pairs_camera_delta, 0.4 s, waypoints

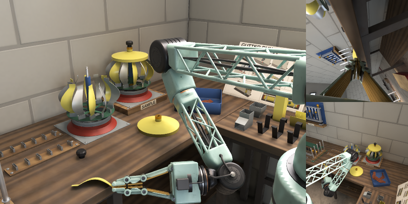R -103 256 907, -100 5 -6, 6 99 -14, 1. Base. Camera 1371, -1 -92 -38

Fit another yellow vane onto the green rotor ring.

position x=+0 y=-4 z=-1 grip=-1
